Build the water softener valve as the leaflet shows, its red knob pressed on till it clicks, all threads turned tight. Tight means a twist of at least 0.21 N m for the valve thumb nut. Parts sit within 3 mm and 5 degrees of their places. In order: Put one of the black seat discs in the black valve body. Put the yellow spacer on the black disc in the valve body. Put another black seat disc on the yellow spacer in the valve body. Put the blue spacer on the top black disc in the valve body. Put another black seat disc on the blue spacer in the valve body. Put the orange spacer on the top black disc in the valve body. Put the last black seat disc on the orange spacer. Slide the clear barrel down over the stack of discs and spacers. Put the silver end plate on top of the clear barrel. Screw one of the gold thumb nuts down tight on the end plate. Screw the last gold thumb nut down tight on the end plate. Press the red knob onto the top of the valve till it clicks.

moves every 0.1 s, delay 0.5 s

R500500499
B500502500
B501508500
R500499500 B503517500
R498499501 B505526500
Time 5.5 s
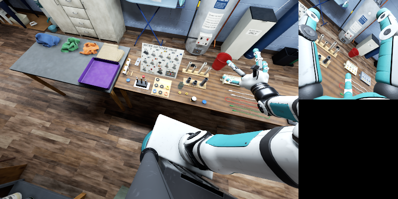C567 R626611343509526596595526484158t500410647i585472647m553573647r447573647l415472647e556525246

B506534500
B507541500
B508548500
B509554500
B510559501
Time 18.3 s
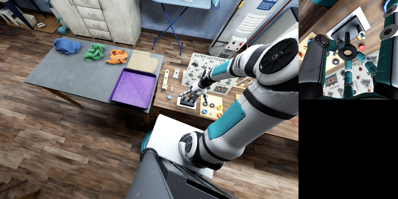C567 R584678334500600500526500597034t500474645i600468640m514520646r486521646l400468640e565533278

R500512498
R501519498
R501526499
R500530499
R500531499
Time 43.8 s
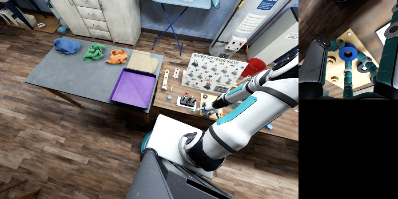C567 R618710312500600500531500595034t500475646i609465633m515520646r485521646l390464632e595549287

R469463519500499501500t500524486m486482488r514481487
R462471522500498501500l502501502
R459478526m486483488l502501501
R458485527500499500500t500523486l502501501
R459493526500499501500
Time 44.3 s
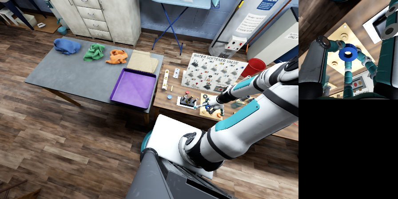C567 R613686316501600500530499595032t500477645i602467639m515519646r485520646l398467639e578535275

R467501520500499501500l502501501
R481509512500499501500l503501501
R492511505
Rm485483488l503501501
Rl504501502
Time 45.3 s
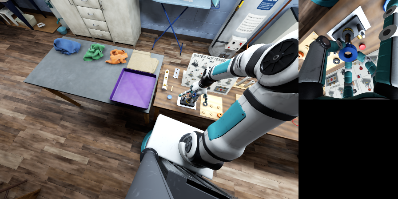C567 R584677334500600499527500596032t500477645i600468640m514520646r485520646l408470644e565532277

R501509498
R501508499
R500508499
R500513499
R500519498
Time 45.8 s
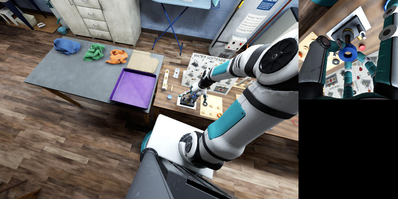C567 R584680334500600500526500597032t500477645i600468640m514520646r485520646l411471645e566534279

R501523499
R501525499
R500522499
R500516499
R500508499
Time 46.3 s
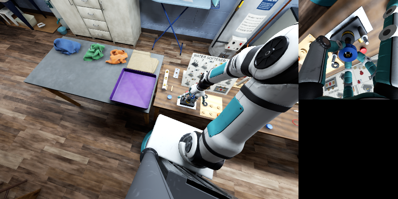C567 R584687334500600500526500597032t500477645i600468640m514520646r485520646l411471645e568537286

R501502498
hold
hold
Rt500518491m488487492r512485491
Rt500506497m496495497r504495497
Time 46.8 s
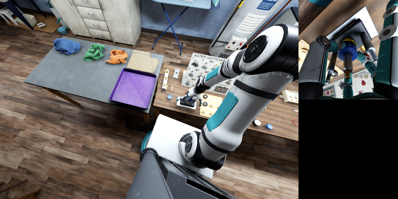C567 R584698334500600500526500597032t500477645i600468640m514520646r485520646l411471645e571543294

Rt500499500m501500500r500501500
hold
Rm500501500r500501500
Rt500500499m500501500r499500500
R500498499t500498499m501502499r498502499
R500496499t500493500i504499497m504505499r496505499l492497496
R501490499t500491501i508497493m504506500r496506500l487496492
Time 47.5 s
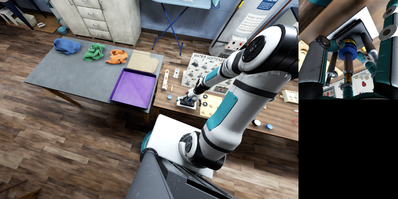C567 R584698334500600500526500597036t500475646i600468640m516521646r484522646l411471645e571543294

R504483499t500494502r497504501l487496492
R512474500t500497501i506498495m502502501r499502501l487496491
R521466502i505498496l487496491
R527461503i505498496l491497493
R530461504500499500500i509497492l494498495
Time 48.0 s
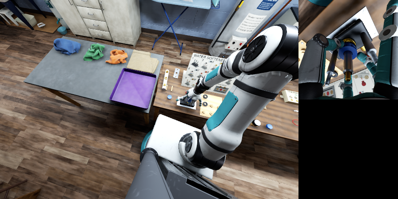C567 R584696334500600501526499597046t500469646i602467639m518525645r481526646l405469643e570541292

R536470508500495500500l497499497
R541481512499491500500i504499496
R544494516499488500500i503499497
R545504518500485500500i503499497
R543513517500483499500
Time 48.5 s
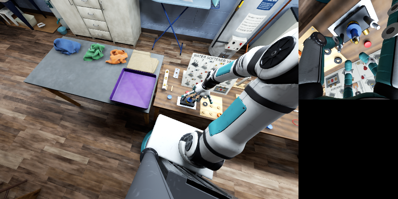C567 R596678336500600501525499597052t500466647i608465634m520527646r480528647l389464631e570534279

R539519515500482499500
R529531511501482499500
R518541507501482500500
R509543503501484500500
R504539501501486499500
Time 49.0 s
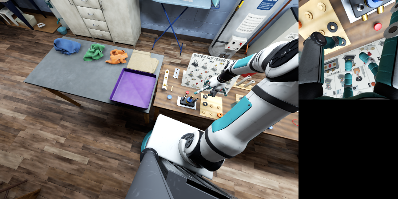C567 R619677344499600500501500600052t500466647i611464631m520527646r480528647l388464629e580540285

R501529499500490499500
R499519499500494499500
R499509499501497500500
hold
hold
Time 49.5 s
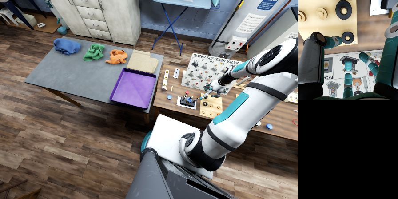C567 R628697348499600500470500595052t500466647i611464631m520527646r480528647l388464629e592554296

hold
R500505499500500499500
R500512499
R499516500
R499517500500501499500
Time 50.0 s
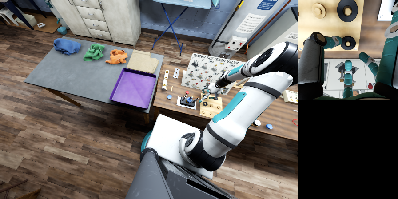C567 R628702348499600500464499593052t500466647i611464631m520527646r480528647l388464629e593557299

R500515499
R500511499500500500500
R500505499
hold
hold
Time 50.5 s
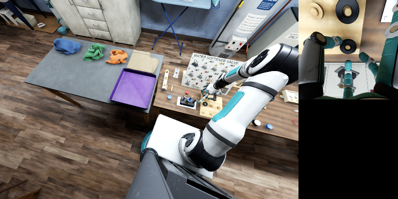C567 R628709348500600500464500593052t500466647i611464630m520527646r480528647l388464629e595562302

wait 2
Rt500503500i501500499m498498500r502497500
Rt500507500m496495500r504494500
Rt500510500m494492500r506492500
Rt500505500i502499498m497496500r503496500
Rt500505500m497496500r503496500
R500498499t500506498m497496498r503496498
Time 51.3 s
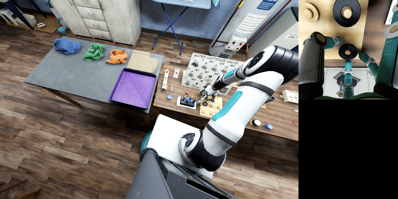C567 R628712348500600500464500593051t500466647i611464631m520527646r480527647l388464629e596564303

R500489499500501500500t500516492i499500501m492489493r509488493l504501503
R500478499500503500500t500524485i495502504m487482488r514481487l506502505
R500464500500506500500i493503506r513482488l506502505
R500453499500509500500t500524485i493502506m487482488r514481487l506502505
R500447499500511500500t500524485i494502505m486481487r514480487l506502505
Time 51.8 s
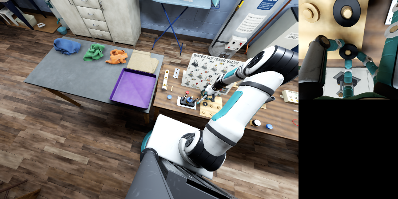C567 R628712348500600500464500593038t500474647i611464631m516522647r484522647l388464629e596564303

R497447498500512500500i494502505l506502504
R484454494500514500500i496501503m487480488l506502504
R470464489500515500500l506502504
R458479485499514501500i499500501l507502504
R451491483499512501500
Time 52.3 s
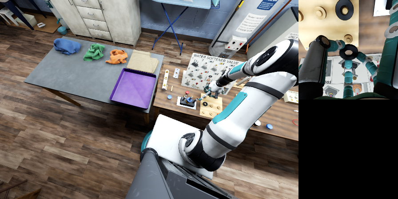C567 R628692348501600500477500597035t500476646i604466637m515522646r485521646l395466636e589551294

R448497482500512500500l506502504
R448498482500512500500
R451499483500512501500l505502503
R457500485500511501500
R469504489500509501500
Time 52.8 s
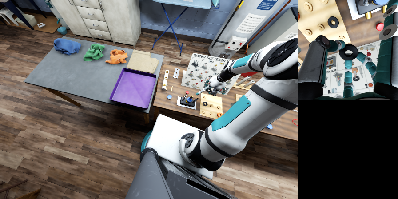C567 R611676343501600499503501600035t500476645i600467640m515522646r485521646l405469641e576538283

R482507493500506501500
R493506496500503501500
hold
hold
hold
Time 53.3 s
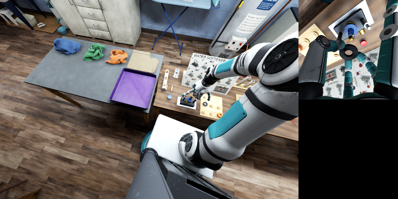C567 R587676335501600499523500597035t500476645i600467640m515522646r485521646l410471645e565532277

R501505497
R501510496501500500500
R501511497
R501510499
R500509499
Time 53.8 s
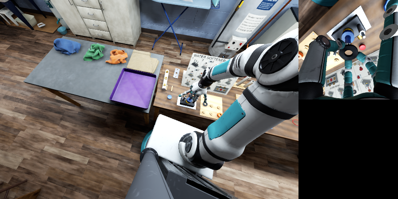C567 R584678334500600499526501597035t500476645i600467640m515522646r485521646l410471645e565533278

R500510499
R500517499t500524486m488479487r514479486
R501524499
R501523498
R500518498
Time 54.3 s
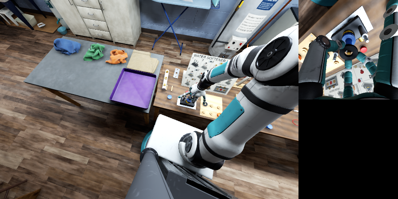C567 R585684334500600500526500597035t500476645i600467640m515522646r485521646l410471645e567535282

R500509499
hold
hold
Rt500519490m490485491r510484491
Rt500507497m496494497r504494497
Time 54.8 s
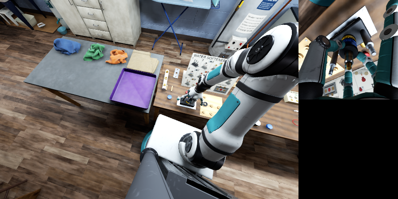C567 R585695334500600500526500597035t500476646i600467640m516521646r485521646l410471645e570541291

Rt500499500m501500500r500501500
hold
Rm500501500r500501500
Rt500500499m500501500
Rt500498499m501502499r498502499
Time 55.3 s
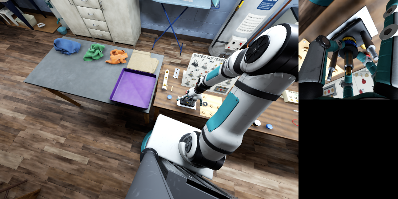C567 R585695334500600500526500597035t500475646i600467640m516521646r485521646l410471645e570541291

R500496499t500494500i504499497m504505500r496505500l492497496
R500488499t500493501i507498495r495505500l485495491
R502479498m502503501r497503501l482494488
R508467495i507498494r499501500
R516460491i506498495l490497492
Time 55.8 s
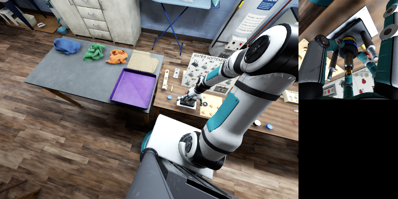C567 R585695334500600500526500597040t500473646i600467640m517523646r484524647l410471645e570541291

R531468485i506498494l494498495
R543482480l495498496
R549496477i502499498
R551505477
R551510477i503499498
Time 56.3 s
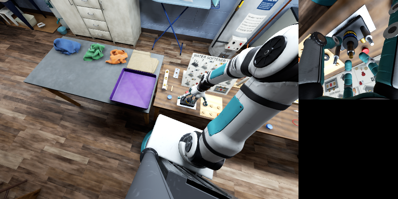C567 R588682332501600500526499597052t500466647i608465634m520527647r480528647l392465633e568534280

R550512476i503499497
R549513476
R549514476
R549516477
R547520478
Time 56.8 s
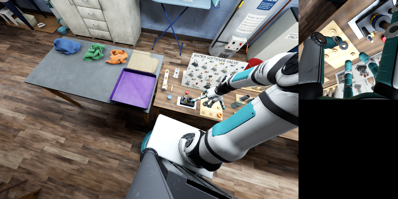C567 R613680321500600500526500597052t500466647i611464631m520527647r480528647l387463629e577534274

R540527481
R531532485
R519529491
R508522496500500500500
R501511498
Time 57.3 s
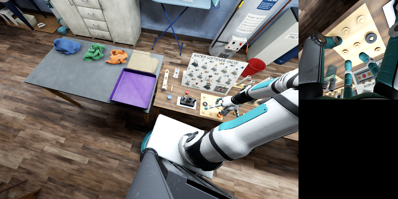C567 R639688308500600501526500597052t500466647i613463629m520527647r480528647l387463629e594541274

hold
R499499499
hold
hold
hold
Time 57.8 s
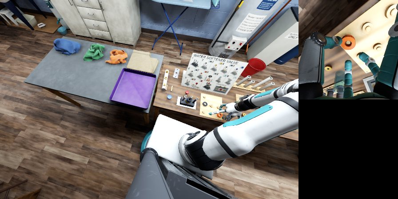C567 R648701304499600500526500597052t500466647i613463629m520527647r480528647l387463629e605550276

R499499500
R498499500
hold
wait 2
R500506499
R500513499
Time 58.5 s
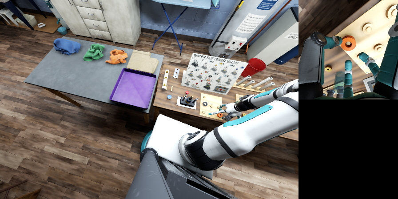C567 R648701304500600500526500597052t500466647i613463629m520527647r480528647l387463629e605550277

R500517499
R500517499500500499500
R499515499
R499511500
hold
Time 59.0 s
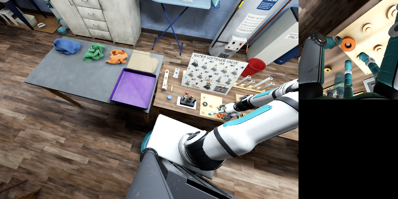C567 R648704304499600500526500597052t500466647i613463629m520527647r480528647l387463629e607552278

R500501499
hold
R499499499
hold
hold
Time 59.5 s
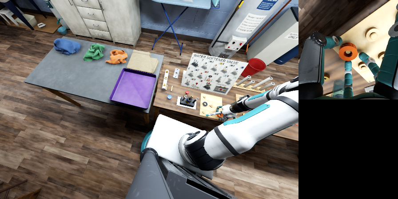C567 R648711304500600500526500597052t500466647i613463629m520527647r480528647l387463629e610557280

Rt500504500m498497500r502497500
Rt500507500m495494500r504494500
Rt500510500m497495500r506492500
Rt500505500m496495500r503496500
Rt500505500m497495500r503496500
R500498500t500504498i499501501m497496498r502496498
R499490500t500512494i495502504m493491495r506491495l503501503
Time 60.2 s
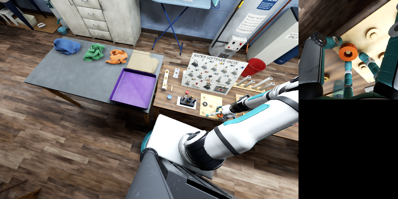C567 R648711304500600500526500597046t500469647i613463629m519525647r482526647l387463629e610557280

R497481500t500518490i494502505m490487492r510487492l507502506
R487472505t500517491i494502505l507503506
R475468510t500518490i494502505m490486491r510487491l507502506
R466469515t500518490i494502505m489486491r511486491l506502505
R460473517t500521488i494502504m488484489r512484490l506502505
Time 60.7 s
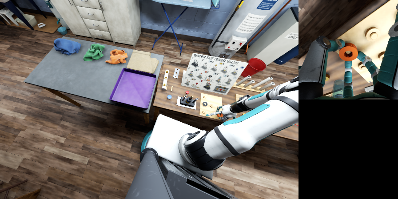C567 R648710304500600500526500597035t500475647i612464630m515521647r485520646l387463629e609556280

R458476519t500523486i494502504m486482488r513483489
R457477519t500524485i494502504m486482487r514482488
R457478519i493502504
R457478519i493502504m486481487
R457479519t500523486i493502504
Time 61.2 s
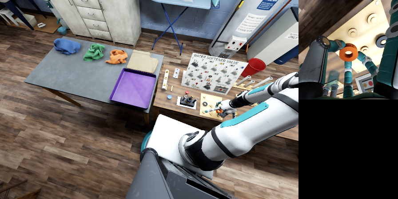C567 R634695310501600500526500597033t500476646i603467637m515520646r485520646l397466638e595544278

R456479519i494502503
R456479519
R457481519
R459486519500500501500
R462493517
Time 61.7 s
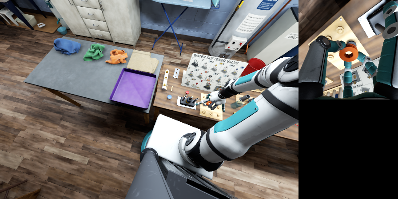C567 R611683322501600500526500597032t500477645i593470643m515521646r485519646l400467640e577535276

R474502512
R487509506
R496507501
R499502499
hold
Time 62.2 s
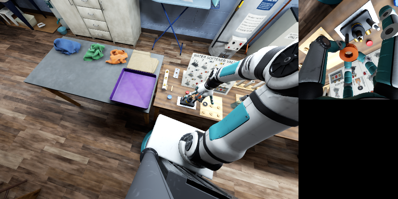C567 R588675332501600500526500597032t500477645i589471645m515521646r485519646l400467640e565531274

hold
hold
Rr515483488
R501499499
R502499499
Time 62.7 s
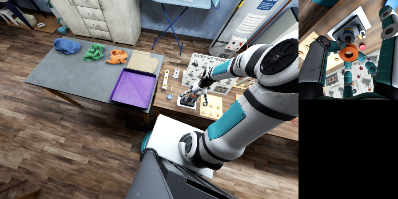C567 R584677334500600500526500597032t500477645i589471645m515521646r485519646l400467640e565532277

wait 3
R500505497
R500510497
R500510498501500501500
R500509499
R500509498
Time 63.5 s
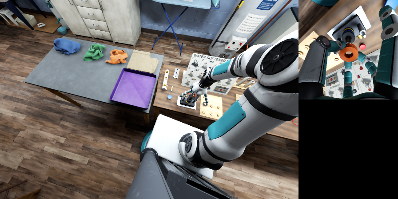C567 R585677334500600500526500597032t500477645i589471645m515521646r485520646l400467640e565532277

R501509499
R501514499
R500520498t500522487m486480486r516483488
R500520499
R500516499
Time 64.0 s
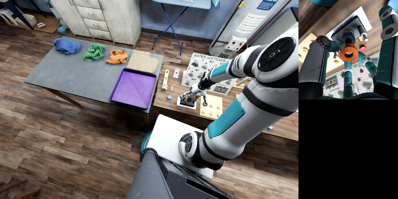C567 R584682334499600500526500597032t500477645i589471645m515521646r485520646l400467640e567535281

R500508498
hold
hold
Rt500517491m488485490r512487491
Rt500506497m496495497r504495497
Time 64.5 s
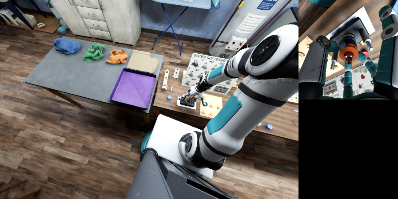C567 R585692334499600500526500597032t500477645i589471645m515520646r486520646l400467640e569539289

Rt500499500m500500501r499500500
Rm501500500
Rt500499500m500500499r500500499
Rm500500499
R501498499t500497499m501502499r499502499
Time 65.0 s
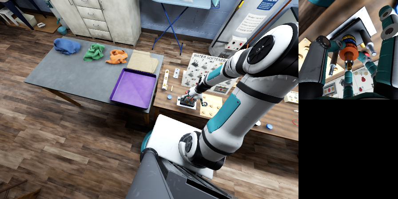C567 R585693334499600501526500597033t500477645i589471645m516520646r486520646l400467640e569540289

R501496499t500493500i508497496m504505500r496505500l496499497
R501490499500499500500t500492501i515495491m504506500r495506501l492497493
R503485498500497500500i516495490m503504500r496504501
R518489497500492500500i514496490m501502500r498502501l494498495
R535496496500487500500i510497492
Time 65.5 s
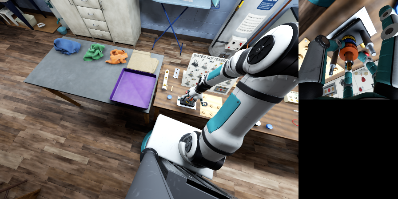C567 R584693333499600500526500597037t500474646i589471645m517522646r484522646l400467640e569539289

R546504495500484500500i507498494l495499496
R549508495500483500500i505498496l490497491
R549511494500483499500l491497492
R548513494500483499500
R543517495500483499500l496499496
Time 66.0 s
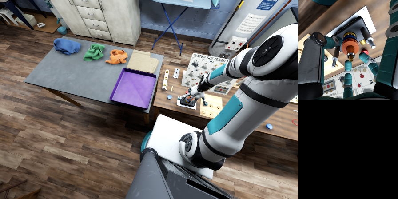C567 R590688333499600500517500598052t500466646i606466635m520527646r480527646l396466637e572538286

R535520496500484499500
R522519497500487499500
R510515498500492499500l497499497
R502508499500496499500l498499498
hold
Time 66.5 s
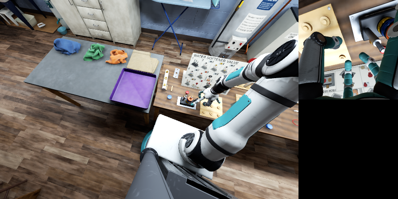C567 R616694330499600500486500599052t500466646i613463629m520527646r480528647l388464630e587545288

Rl497499497
hold
hold
R500500499
R500503499
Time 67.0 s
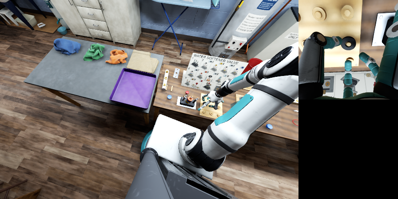C567 R624702329500600500469500595052t500466646i613463629m520528646r480528647l389464631e592550291

R500509499
R500514500
R500517500
R500517500
R499514499
R499508499501501500500
